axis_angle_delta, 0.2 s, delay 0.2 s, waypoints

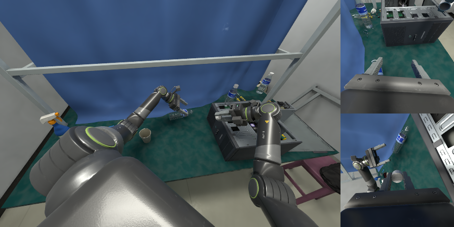R 613 90 257, -5 80 -60, 17 -59 -79, 30. L 634 305 182, 45 -64 -62, -84 -54 -6, 82. Camera 122 51 707, 56 42 -71, 60 -80 0

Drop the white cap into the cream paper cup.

right position: 0.0 0.0 0.0; gripper: 2.5
left position: -1.3 -4.4 2.9; rotation: -0.01 0.01 -1.00 8.5; gripper: 7.8
